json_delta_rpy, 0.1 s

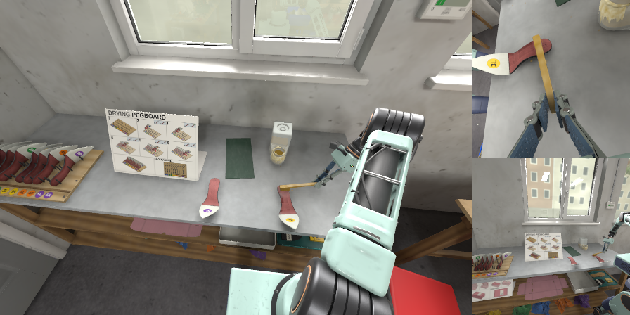R 510 -169 46, -26 51 -82, 97 15 -22, 13. Base. Head 6 49. Camera -3 143 762, 66 7 -75, 10 -99 0

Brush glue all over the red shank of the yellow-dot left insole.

{"arm": {"position": {"x": 7.2, "y": -0.8, "z": -0.9}, "rotation": {"roll": -0.4, "pitch": 0.0, "yaw": 0.1}, "grip": 0.07}}
